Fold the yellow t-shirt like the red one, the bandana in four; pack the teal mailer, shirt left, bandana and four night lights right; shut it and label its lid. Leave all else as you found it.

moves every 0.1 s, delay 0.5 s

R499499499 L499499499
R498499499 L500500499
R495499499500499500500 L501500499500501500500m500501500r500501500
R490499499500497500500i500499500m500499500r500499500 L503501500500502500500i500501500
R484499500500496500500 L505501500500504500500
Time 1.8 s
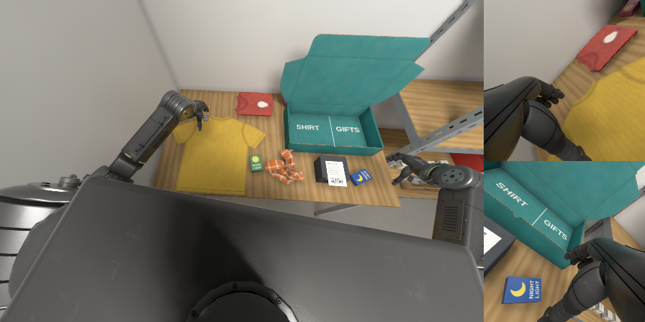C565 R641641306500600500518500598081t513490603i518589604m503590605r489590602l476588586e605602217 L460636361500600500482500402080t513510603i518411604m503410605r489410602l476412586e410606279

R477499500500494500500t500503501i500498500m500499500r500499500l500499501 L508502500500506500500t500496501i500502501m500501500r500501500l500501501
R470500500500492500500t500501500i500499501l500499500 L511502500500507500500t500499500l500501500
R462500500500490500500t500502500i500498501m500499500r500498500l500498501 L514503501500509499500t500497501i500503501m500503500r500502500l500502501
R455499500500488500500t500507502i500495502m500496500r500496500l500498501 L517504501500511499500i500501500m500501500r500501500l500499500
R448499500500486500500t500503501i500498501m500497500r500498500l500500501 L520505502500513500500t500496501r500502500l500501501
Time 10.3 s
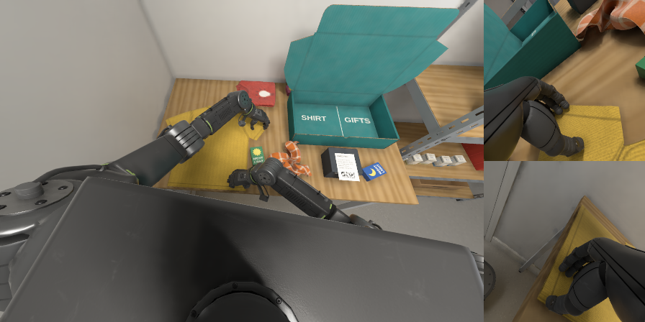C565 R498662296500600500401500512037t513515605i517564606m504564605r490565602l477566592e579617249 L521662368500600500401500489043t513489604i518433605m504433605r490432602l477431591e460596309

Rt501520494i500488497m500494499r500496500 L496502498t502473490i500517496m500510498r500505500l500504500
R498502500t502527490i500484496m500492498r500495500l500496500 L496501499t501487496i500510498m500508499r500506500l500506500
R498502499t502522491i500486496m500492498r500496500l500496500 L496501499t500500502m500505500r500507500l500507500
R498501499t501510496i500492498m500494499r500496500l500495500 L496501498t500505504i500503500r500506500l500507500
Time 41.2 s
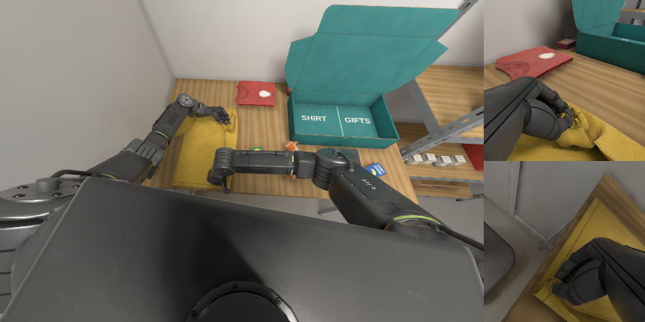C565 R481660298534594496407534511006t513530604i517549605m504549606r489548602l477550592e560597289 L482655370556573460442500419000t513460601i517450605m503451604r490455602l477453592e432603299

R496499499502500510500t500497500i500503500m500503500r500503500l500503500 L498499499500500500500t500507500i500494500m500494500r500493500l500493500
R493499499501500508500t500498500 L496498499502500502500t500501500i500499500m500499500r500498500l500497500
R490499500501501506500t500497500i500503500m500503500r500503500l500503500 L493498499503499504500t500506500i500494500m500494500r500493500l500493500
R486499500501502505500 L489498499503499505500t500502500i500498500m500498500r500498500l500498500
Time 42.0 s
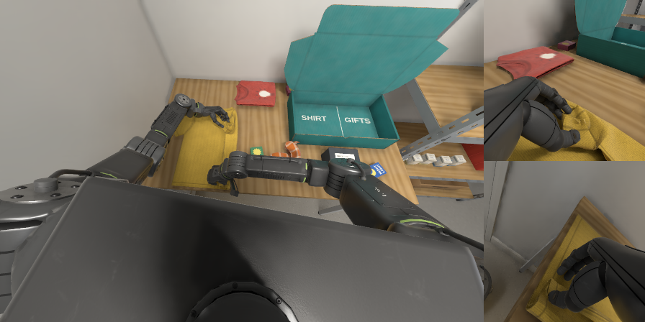C565 R478659298509600499401509512024t512521605i518558606m503558605r489558602l477560592e569601284 L480655370557571459442500419024t512479605i517443605m503442606r490442602l476441592e432603300

R486499500501502503500 L488496498505498507500t500503500i500497500m500497500r500497500l501497500
R489497500501502502500t500498500r500501500 L491494498506498509500l500498500e482498492
R492493500501503502500i500502500m500501500r500502500l500501500 L494491497508497513500t500502500i500498500m500498500r500498500l500498500
R494489500500504501500t500498500m500502500l500502500 L496486497510497516500t500502500i500498500m500498500r500498500
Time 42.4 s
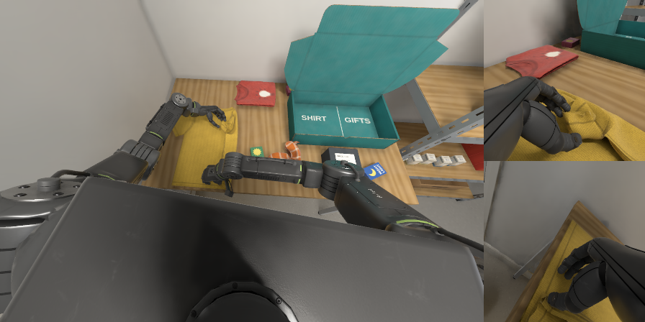C565 R472659299504600499401504514028t512519605i518560606m503560605r489560602l477562592e566603283 L475655370553576463443500418032t512483604i518438605m503438606r490438602l476436592e428603298

R495483500500504501500t500498500i500502500m500502500r500502500l500502500 L497481496511496517500l500499500
R496478501500504500500 L498476495511496518500t500502500i500498500r500498500l500499500
R497474501500504500500t501498500i500502500m500502500r500502500l500502500 L499473495511496517500i500499500l500499500
R498474501500504500500e499492508 L500474495510497516500
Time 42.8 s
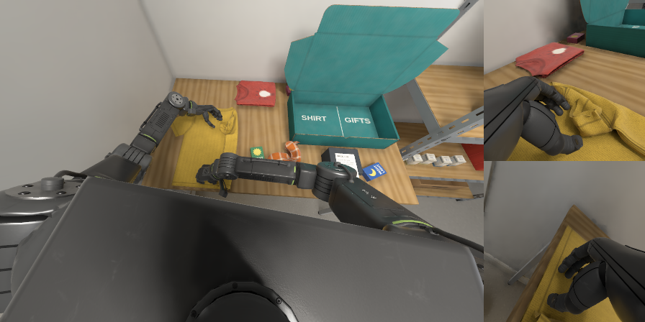C565 R467659299501600500401501516032t512517605i518562606m503562605r489562602l477564592e562604283 L471654370546583469445499417038t512486604i518435605m503435606r490435602l477433592e423603295

R499478501t500498500r500502500 L501478495508498513500
R500484501501502500500 L502483496506498509500
R501491500t500499500
hold
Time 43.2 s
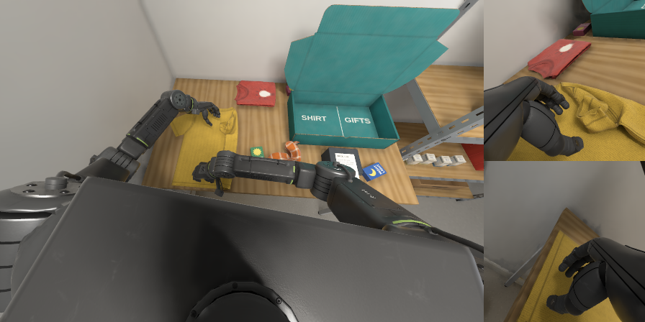C565 R465653300500600499402500520036t512515605i518564606m503564605r489564602l477566592e561604283 L469648370529594481449499414042t512488604i518433605m503433606r490432602l477431592e415602291

hold
hold
R501499499 L501498499
R501494499e500495500 L501493499e501495501
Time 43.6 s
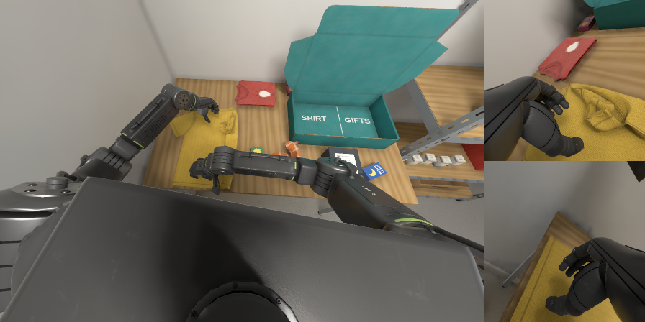C565 R464647300500600500403500523039t513513605i518565606m503565605r489566602l477567592e561602285 L469641369516598491452500412043t512489604i518433605m503433606r490432602l477431592e411600289

R500486499e500487500 L501485499e501487501
R500478499e499479500 L501478499e501479501
R500475498e499475500 L500475499e501475501
R501479498e500479500 L500479499e501479501
Re500487500
hold
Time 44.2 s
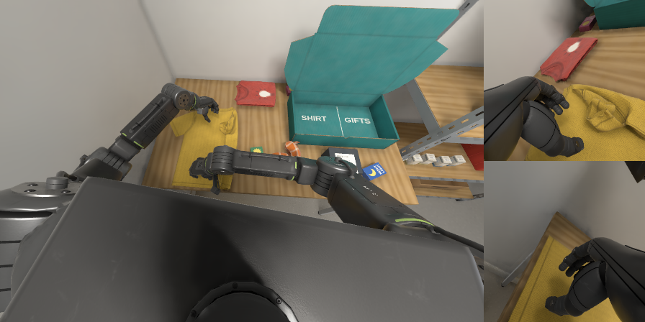C565 R464646300500600500403500524039t513513605i518565606m503565605r489566602l477567592e561601285 L469641369515598491452500412043t512489604i518433605m503433606r490432602l477431592e410599289

hold
hold
R502498499500501500500 L502498498
R504498499 L503498497
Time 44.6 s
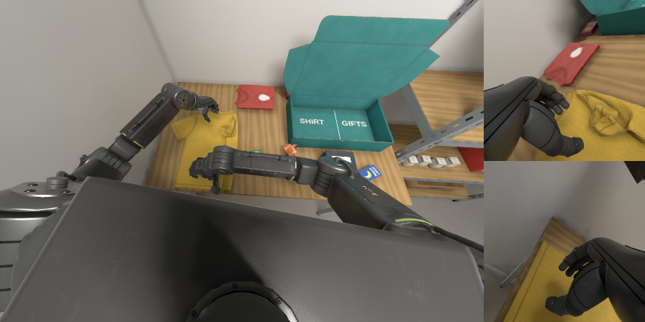C565 R464646300500600500403500524039t513513605i518565606m503565605r489566602l477567592e561602285 L469641369515598491452500412043t512489604i518433605m503433606r490432602l477431592e410599289

R508498500500503500500 L505499496500499501500
R511498501500504500500r500499500 L506499496
R516498501500507500500 L508500495501499502500
R520497501500508500500t500501500 L510500494501499502500
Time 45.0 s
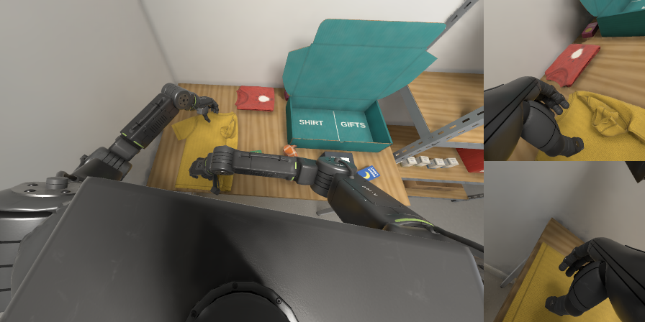C565 R464646300500600500403500524039t513513605i518565606m503565605r489566602l477567592e561602285 L469641369515598491452500412043t512489604i518433605m503433606r490432602l477431592e411599289

R525497502500510500500 L513500492501498502500
R529496503500512500500t500502500i500499500m500499500l500499500 L514500490501498502500t501500500r500501500
R534496503500514500500t500501500 L516500489501497503500
R538495503500516500500t500501500r500499500 L518500488502497503500t500499500i500501500
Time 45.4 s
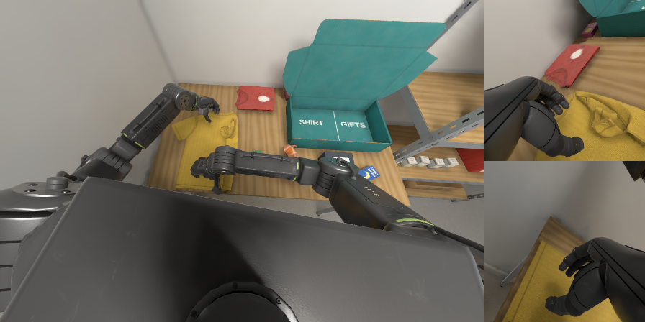C565 R466645300500600500404500526039t513513605i518565606m503565605r489566602l477567592e563602285 L470641368515598491453500412043t512489604i518433605m503433606r490432602l477431592e411600289

R542495504500517500500i500499500m500499500 L520500486502496503500
R545495505500519500500t500501500i500498500r500499500l500499500 L521501485502496503500t500499500m500501500l500501500
R547495505500520500500i500499500m500499500r500499500 L522502484502496503500
R549496505500520500500i500499500r500499500l500499500 L522502484502496504500
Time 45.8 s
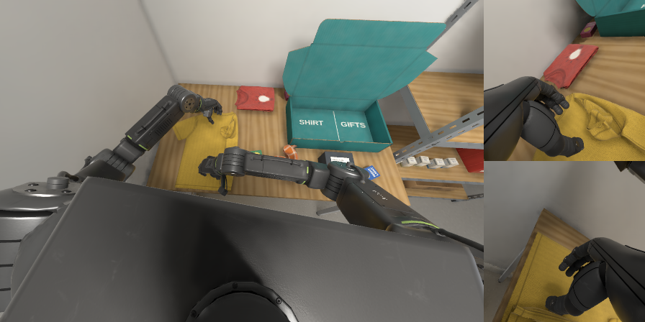C565 R473645302500600500407500537038t513514605i518565606m503565605r489565602l477567592e569603282 L473641366513599493454499411043t512489604i518433605m503433606r490432602l477431592e412601289

R549496505500520499500t500501500m500499500e535495478 L522502483502496504500
R549496505500520499500i500499500r500499500l500499500e533493478 L522502483501496504500r500501500
R549497505500521499500m500499500e532492478 L521503483501497504500
R549497505500521500500t500501500i500498500r500498500l500499500 L520503482501497504500t500499500l500501500
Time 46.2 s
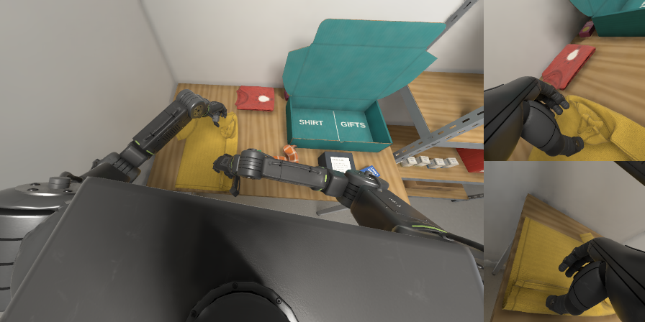C565 R487643303499600500416500554036t513515605i518563606m503564605r489564602l477566592e580604276 L479641363510599495458500409042t512488604i518434605m503433606r490433602l477431592e415604287

R549498505500521499500i500499500m500499500 L519503482502497504500i500501500
R549498505500520499500i500499500l500499500 L518504482502496503500
R549499504500520499500t500501500m500499500l500499500 L518504482502496503500
R549499504500520500500i500499500r500499500l500499500 L517504482501496502500t500499500m500501500r500501500
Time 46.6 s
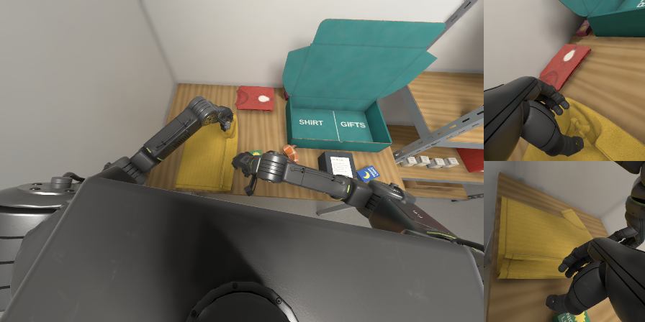C565 R503642305499600500431500572034t513516605i518562606m503563605r489563602l477565592e592603268 L486642358506600497462500407041t513488604i518434605m503434606r490433602l477432592e420608286

R549499504501521500500t500502500m500499500l500499500 L517504481500496501500
R548500505501521500500t500501500l500499500 L516504481500496500500
R548500505500521499500t500501500m500499500e520484481 L516505480500497500500
R548500504500520499500t500501500i500499500r500499500l500499500e519482483 L515506480500497500500i500501500
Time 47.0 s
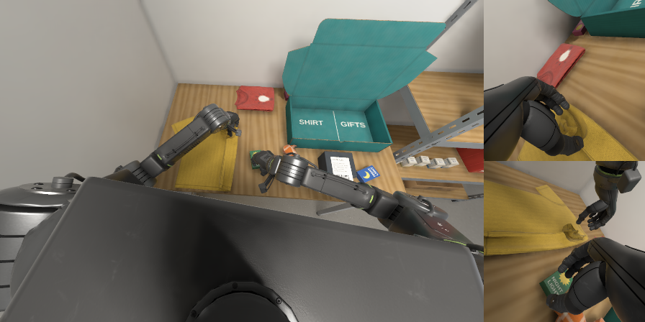C565 R519641308499600500450500587032t513516605i518561606m503562605r489562602l477564592e601600260 L492644352501600499466500406040t513487604i518434605m503434606r490434602l477433592e424611284

R548500504500520499500m500499500 L515506480500497500500
R549500504500521499500t500501500i500499500l500499500 L515507480500496500500
R549500504500521499500m500499500 L514507480500496500500
R549501504500521500500t499502500i500499500r500499500l500499500 L514507479500496500500l500501500
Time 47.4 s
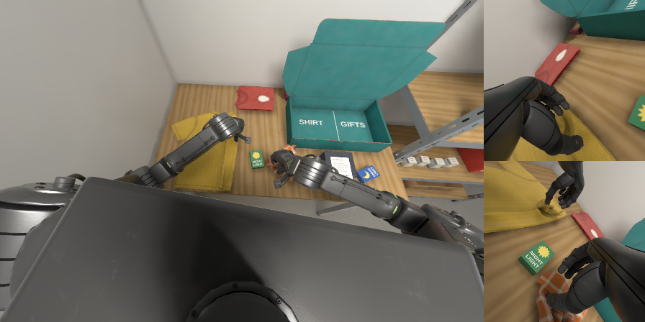C565 R535641309499600500472500596030t513518605i518560606m503561605r489561602l477563592e610596251 L498645346500600500470500404039t513487604i518434605m503435606r490434602l477433592e429614282

R548501505500520500500m500499500 L513507479500497500500
R548501504500520500500i500499500l500499500 L513508478500497500500e517510479
R548501504500520499500m500499500 L512509478500497500500e519511473
R547501504500520499500r500499500l500499500 L512509478500496500500t500499500m500501500r500501500e520510471
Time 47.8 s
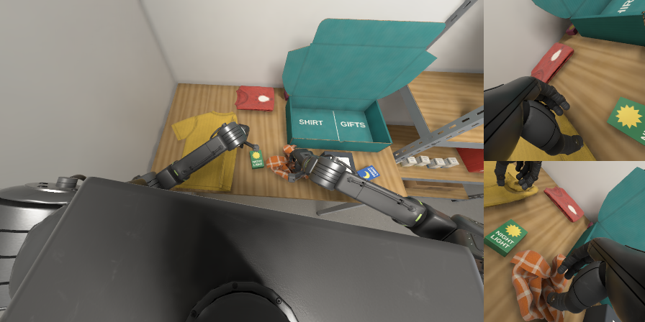C565 R552641311499600500495500600028t513519605i518559606m503560605r489560602l476562592e616590245 L503647340500600500474500403038t513486604i518435605m503435606r490434602l477433592e433616278

R545502504501520499500 L511508479e517507476
R541502503501518499500t500501500m500499500 L509508481500497500500e513505480
R537502503500516499500 L508507482500497500500
R533501502500514499500i500499500l501499500 L506506484
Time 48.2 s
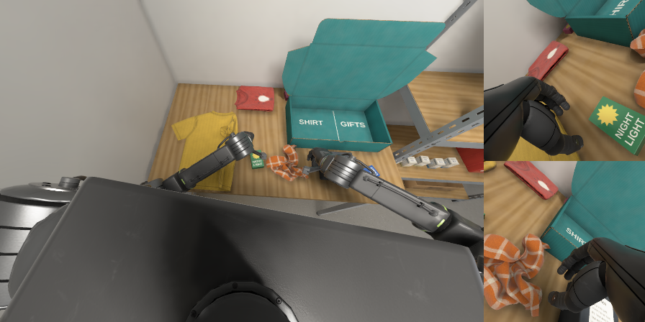C565 R568641313499600500519500598026t512520605i518558606m503559605r489559602l476561592e620584240 L508650333499600500478500402038t513486604i518435605m503435606r490434602l477433592e437619274

R528501502500512500500 L505505486500498500500
R524501501500511500500 L505505487500498500500i500501500
R519501501500509500500 L504504489
R515500501500507499500 L503503492
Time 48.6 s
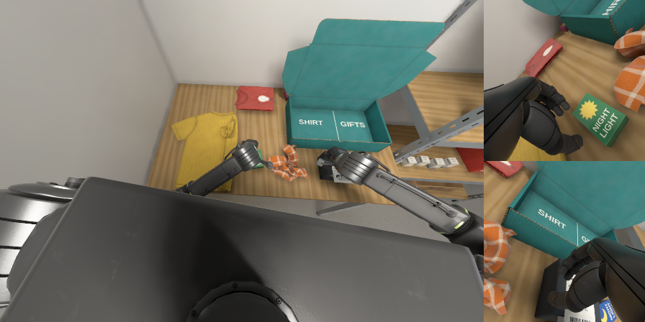C565 R584642315499600500541500591025t512521605i517558606m504558605r489558602l476560592e623580237 L512653327499600500482500402037t513486604i518435605m503436606r490435602l477433592e443622265

R510500501500505499500 L501502494500499500500
R506500500 L500502496
hold
hold
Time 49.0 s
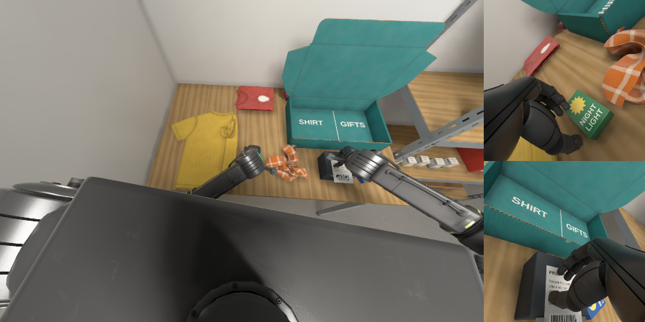C565 R594643316499600500554500584024t512521605i517557606m504557605r489558602l477559592e624577236 L514655322499600500485500401037t513486604i518435605m503436606r490435602l477433592e445623261

hold
hold
hold
R498499500
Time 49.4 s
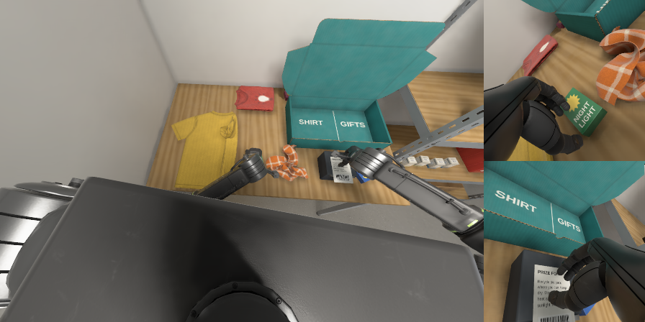C565 R599643316500600500560500580024t512521605i517557606m504557605r489558602l477559592e624577236 L515656320499600500486500401037t513486604i518436605m503436606r490435602l477433592e446623259

R497498500 L497500500
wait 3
L499499499
hold
hold
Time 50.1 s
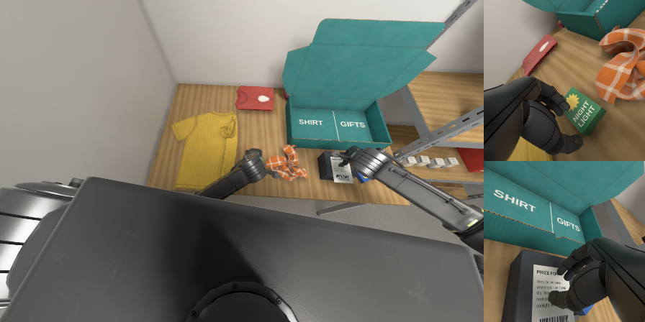C565 R599643316500600500560500580024t512521605i517557606m504557605r489558602l477559592e624577236 L515656320499600500486500401037t513486604i518436605m503436606r490435602l477433592e446623259

B500500505
B501499514
B502498524
L499500500 B503497534
B504497544
B505496553
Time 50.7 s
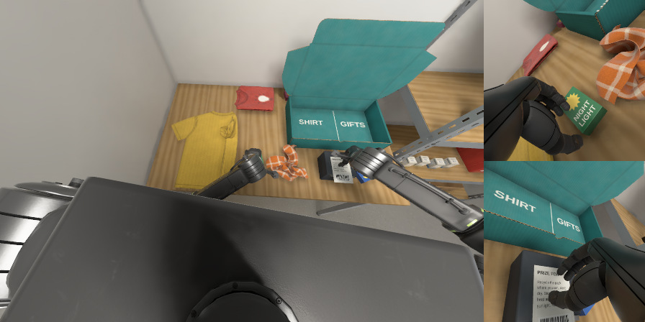C565 R599643316500600500560500580024t512521605i517557606m504557605r489558602l477559592e624577236 L515656320499600500486500401037t513486604i518436605m503436606r490435602l477433592e446623259

B505495560
B506495567
B506495574
B507495579
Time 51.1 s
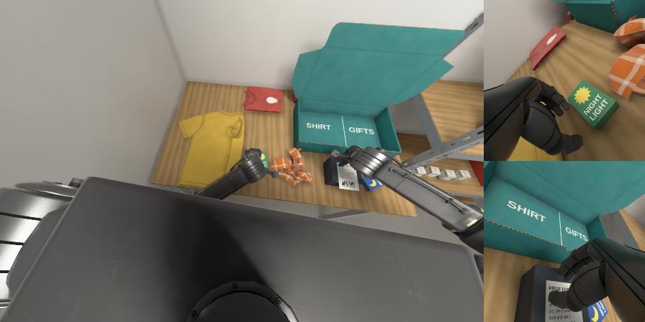C565 R599643316500600500560500580024t512521605i517557606m504557605r489558602l477559592e624577234 L515656320499600500486500401037t513486604i518436605m503436606r490435602l477433592e446623260

B507494582
B508494584
B507494585
B507494584
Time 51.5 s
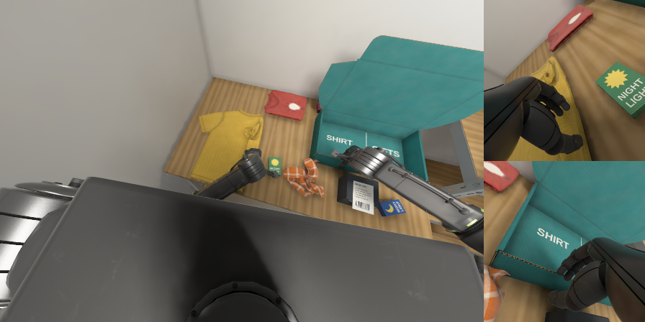C565 R599643316500600500560500580024t512521605i517557606m504557605r489558602l477559592e624577232 L515656320499600500486500401037t513486604i518436605m503436606r490435602l477433592e446623261

B507494582
B507494580
B507494576
B506495570
